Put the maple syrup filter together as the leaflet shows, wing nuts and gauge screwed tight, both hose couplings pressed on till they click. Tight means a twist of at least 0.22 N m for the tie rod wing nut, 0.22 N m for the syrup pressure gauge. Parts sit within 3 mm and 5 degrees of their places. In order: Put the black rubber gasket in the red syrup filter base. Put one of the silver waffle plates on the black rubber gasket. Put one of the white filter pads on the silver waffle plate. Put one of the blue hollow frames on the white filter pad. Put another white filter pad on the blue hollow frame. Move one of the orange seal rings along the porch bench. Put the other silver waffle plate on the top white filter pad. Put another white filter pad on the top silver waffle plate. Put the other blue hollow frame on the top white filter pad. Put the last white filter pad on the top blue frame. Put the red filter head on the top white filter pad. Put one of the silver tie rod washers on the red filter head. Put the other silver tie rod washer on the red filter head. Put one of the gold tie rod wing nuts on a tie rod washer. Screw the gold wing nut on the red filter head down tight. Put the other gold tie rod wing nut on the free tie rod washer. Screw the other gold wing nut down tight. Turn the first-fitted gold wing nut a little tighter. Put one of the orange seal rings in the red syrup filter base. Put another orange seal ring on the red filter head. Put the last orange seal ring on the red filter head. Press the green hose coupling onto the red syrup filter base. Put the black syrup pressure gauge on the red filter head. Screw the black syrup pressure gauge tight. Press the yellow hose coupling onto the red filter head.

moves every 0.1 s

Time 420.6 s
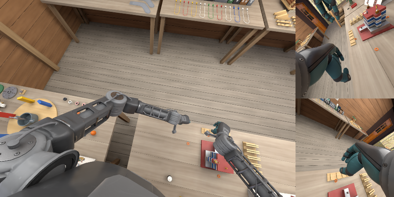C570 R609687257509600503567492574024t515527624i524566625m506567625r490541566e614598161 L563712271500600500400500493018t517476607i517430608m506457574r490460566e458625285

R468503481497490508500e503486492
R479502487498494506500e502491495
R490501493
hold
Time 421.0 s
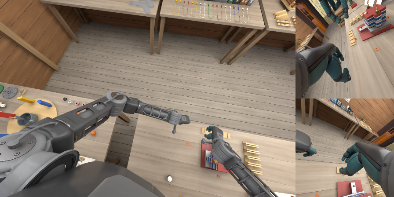C570 R599688251500600500559499581024t515527624i524566625m506567625r490541566e615594158 L563712271500600500400500493018t517476607i517430608m506457574r490460566e458625285

hold
hold
R500500500
B500500501
B500499505
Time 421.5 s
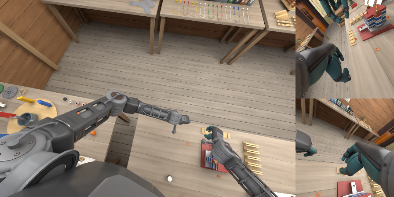C570 R599688251500600500559500581024t515527624i524566625m506567625r490541566e615594158 L563711271500600500400500493018t517476607i517430608m506457574r490460566e458625285

B500498511
B501497518
B502495524
B501494530
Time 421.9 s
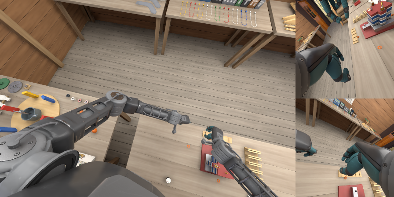C570 R598683260500600501558500581024t515527624i524566625m506567625r490541566e614589166 L562706279500600500400500491018t517476607i517430608m506457574r490460566e457620292

B501492535
B502491540
B502490546
B502488551
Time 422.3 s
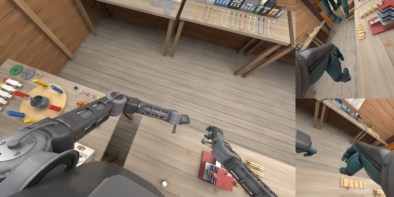C570 R598683260500600500558500582024t515527624i524566625m506567625r490541566e614589166 L561706279500600500400500491018t517476607i517430608m506457574r490460566e457620292

B501487556
B501485561
B501483565
B500481569
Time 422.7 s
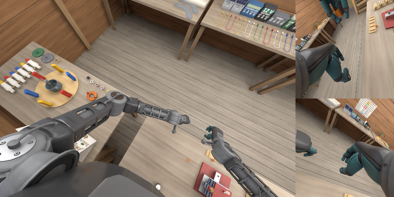C570 R600687256500600500557500582024t515527624i524566625m506567625r490541566e617593160 L564711274500600500401500490018t517476607i517430608m506457574r490460566e459624287

B498480573
B497478576
B496477579
B494476582
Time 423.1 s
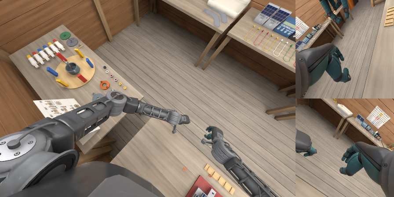C570 R602685259500600500556500583024t515527624i524566625m506567625r490541566e619591163 L565708277500600500401500489018t517476607i517430608m506457574r490460566e461622289

B492476584
B491475585
B489475587
B487475588
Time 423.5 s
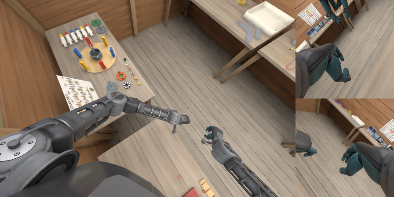C570 R602684253500600500557500582024t515527624i524566625m506567625r490541566e618590158 L566707272500600500401500490018t517476607i517430608m506457574r490460566e462621285

B485476589
B484477588
B483478588
B482480587
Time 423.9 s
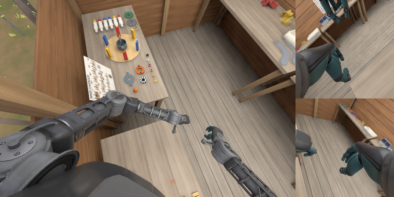C570 R602686258500600500556500583024t515527624i524566625m506567625r490541566e619592162 L565710276500600500401500489018t517476607i517430608m506457574r490460566e462623289

B480482586
B480484585
B480485583
B481487580
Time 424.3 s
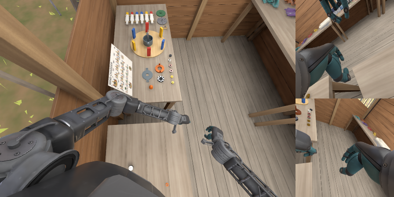C571 R602686253500600500557500582024t515527624i524566625m506567625r490541566e620591158 L566709272500600500401500489018t517476607i517430608m506457574r490460566e462622284

B481489577
B482492574
B483493570
B484494566
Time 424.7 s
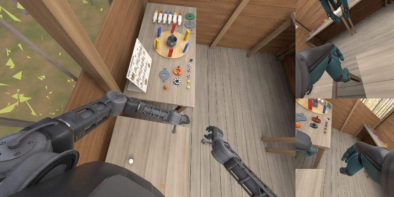C571 R600687253500600500557500582024t515527624i524566625m506567625r490541566e618593158 L564711272500600500401500490018t517476607i517430608m506457574r490460566e460624284

B485496563
B487497558
B488497553
B489498548
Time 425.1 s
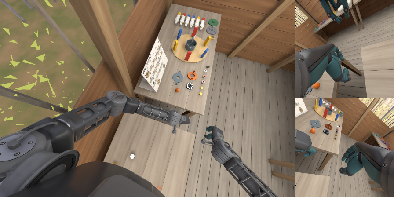C571 R599687254500600500557500582024t515527624i524566625m506567625r490541566e617593159 L563710272500600500400500490018t517476607i517430608m506457574r490460566e459624285

B491499543
B493500537
B494500531
B495500526
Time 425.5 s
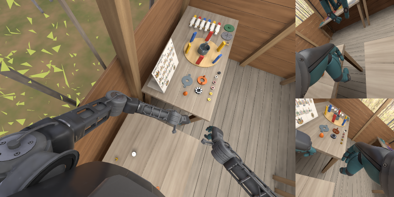C570 R602683253500600500558500581024t515527624i524566625m506567625r490541566e619589160 L566706272500600500400500491018t517476607i517430608m506457574r490460566e462620285

B496500520
B497500514
B498500508
hold
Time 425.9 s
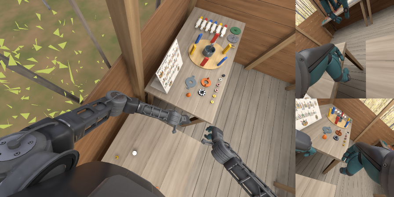C571 R600686251500600500560500580024t515527624i524566625m506567625r490541566e615592158 L564710271500600500400500493018t517476607i517430608m506457574r490460566e459623285

hold
hold
R490501489500494500500t500501500i500499500
R480503477500488500500t500506499i500497499m500497499r500500499
R469506463500482500500t500501500i500499500m500499500r500499500
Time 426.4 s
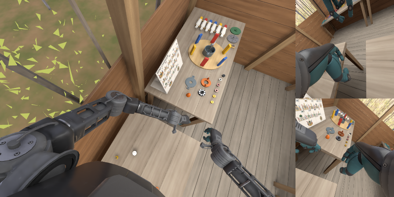C571 R596687246500600500553500585022t515529624i524565625m506566625r490541566e615590155 L564710270500600500400500493018t517476607i517430608m506457574r490460566e459623285

R461506456500478500500t500506499i499497499m500497499r500500499
R457507451500475500500t500499500i500501500m500500501r500500501
R457507451500474500500t500505499i500498500m500497500r500500499
R456507451500475500500t500499501m500499501r500500501
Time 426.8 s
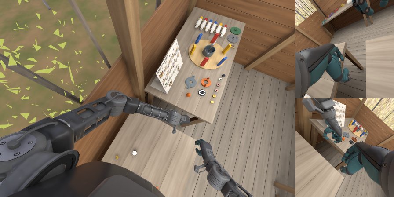C571 R579690227501600500520499598018t515532623i524564625m506564625r490540566e615582148 L564710270500600500400500493018t517476607i517430608m506457574r490460566e459623285

R456507451500475501500t500502500i500499500m500499499r500500499
R457507451500474501500t500497501i500501500m500501500r500500501
R457507451500474500500t500498500i500500501m500500501
R457507451500475500500m500500501
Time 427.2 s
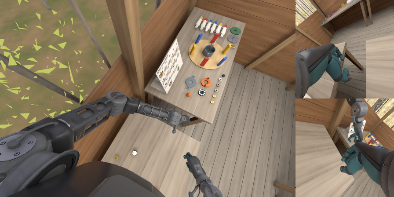C571 R560692206500600501483500599018t515531624i524564625m506564625r490540566e614578145 L564710270500600500400500493018t517476607i517430608m506457574r490460566e459623285

R456507451500475500500i500499500
R457507451500474500500
R457507451500474500500
R457507451499475500500
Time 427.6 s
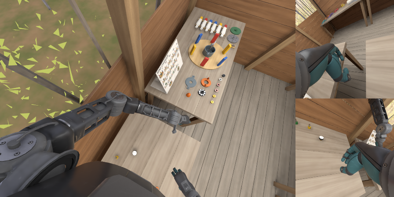C571 R542695185501600501448500585018t515530624i524563625m506563626r490540566e612581142 L564710270500600500400500493018t517476607i517430608m506457574r490460566e459623285

R456507451499475500500
R457507451500475500500e493519497
R457506451500474500500e492522498
R457507452500474500500e490525498
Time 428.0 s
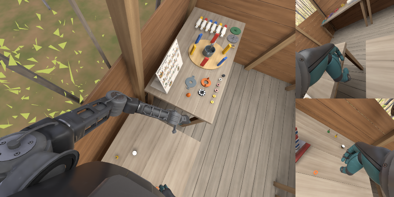C571 R523698165501600501420500561018t515530624i524563625m506563626r490540566e609590141 L564710270500600500400500493018t517476607i517430608m506457574r490460566e459623285

R456507451499475501500e488528498
R457507450499475500500e486531501
R457507451500474500500
R457506451500474500500
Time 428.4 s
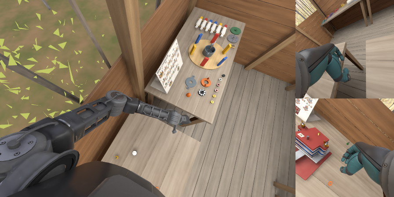C571 R504701144500600501404500528018t515530624i524563625m506563626r490540566e603603140 L564710270500600500400500493018t517476607i517430608m506457574r490460566e459623285

R457506451499474500500
R457507451499474500500
R457507451499475499500e465545512
R457507451499475499500
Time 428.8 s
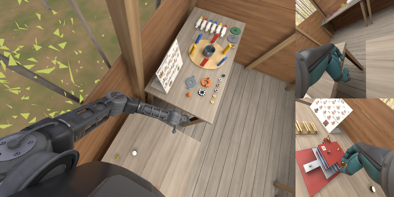C571 R486704123500600501400500491018t515530624i524563625m506563626r490540566e591620144 L564710270500600500400500493018t517476607i517430608m506457574r490460566e459623285

R457507451500474500500e454537503
R457507452500475500500e449529495
R459506454499477499500e448521491
R468505466499482499500e457515495
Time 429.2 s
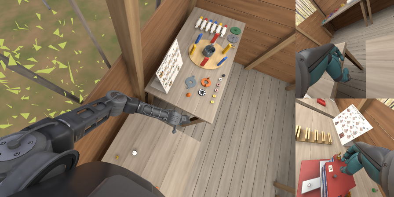C571 R470706106500600502409500459018t515530624i524563625m506563626r490540566e570633143 L564710270500600500400500493018t517476607i517430608m506457574r490460566e459623285

R479503477499488500500e470511499
R490502488499493500500e484507501
R495501495
R499501499
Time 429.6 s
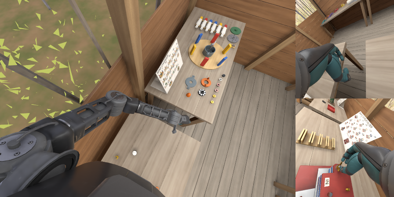C571 R462707097500600501417500445018t515530624i524563625m506563626r490540566e562636142 L564710270500600500400500493018t517476607i517430608m506457574r490460566e459623285

hold
hold
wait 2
R501501500500490500500e496502502
R502501500500480500500e492503503
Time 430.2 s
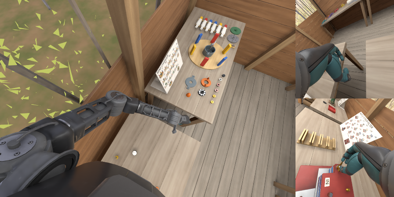C571 R462708097500600501419500441018t515530624i524563625m506563626r490540566e561636143 L564710270500600500400500493018t517476607i517430608m506457574r490460566e459623285

R502501501500471500500e486507507
R502501500500466499500e480509508
R502502501500463499500e474510511
R503502500500463499500e472507507
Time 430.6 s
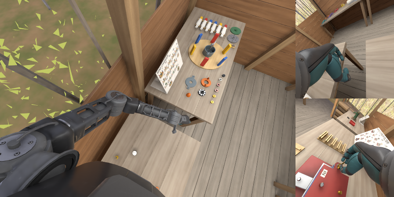C571 R463708097500600501455501411017t515530624i524563625m506563625r490540566e553639146 L564710270500600500400500493018t517476607i517430608m506457574r490460566e459623285

R504502500500463500500
R504503500500464499500e469505504
R503504502500470499500e474501498
R503506501500479499500e480499497
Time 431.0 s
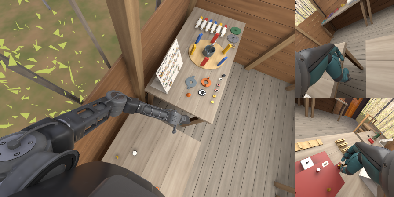C571 R463708097499600500503500400017t515530624i524563625m506561624r490540566e542641148 L564710270500600500400500493018t517476607i517430608m506457574r490460566e459623285

R503510501500489499500e488499498
R499510500e493498496
R500507499
hold
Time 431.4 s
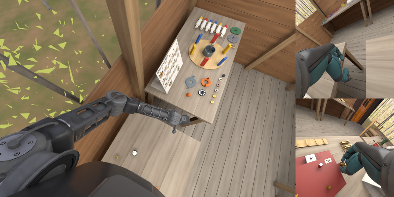C571 R464712097500600500513500401018t515530624i524563625m506563626r490540566e539640147 L564710270500600500400500493018t517476607i517430608m506457574r490460566e459623285

hold
hold
hold
R500500501501488500500t500497500i500504500m500503499e489497494
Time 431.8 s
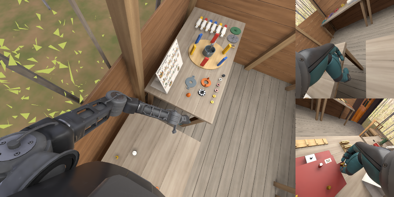C571 R464712097500600500514500401018t515530624i524563625m506563626r490540566e539640147 L564710271500600500400500493018t517476607i517430608m506457574r490460566e459623285

R500500501501477500500e479494489
R498497500500475500500i500503500m500503500e477493489
R500495501500480499500e483493490
R500490501500489500500e492493489
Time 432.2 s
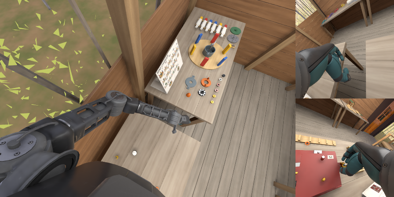C571 R464711097500600500545500411024t515528624i524566625m506567625r490540566e531638142 L564710270500600500400500493018t517476607i517430608m506457574r490460566e459623285

R500487499500496500500e501495491
R501490499e502498495
R500495500
hold
